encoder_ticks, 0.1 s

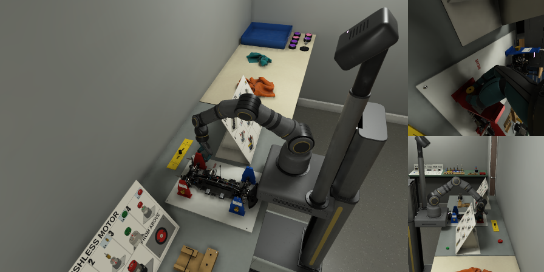R joints -19 49 -27 90 44 69 139, 494 61 48, 39 44 -81, -90 1 -44, 9, tips 12 24 104, 13 54 105, 5 37 61. Torso joints 583. Base. Camera 68 870 1066, 32 -66 -68, -92 -39 -6
1832,2600,1738,3069,2544,2836,3632,9,12,24,104,13,54,105,5,37,61,583,0,0,2048

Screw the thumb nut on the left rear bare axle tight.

1817,2539,1743,3176,2576,2710,3560,0,14,44,97,16,35,97,5,37,59,583,0,0,2048
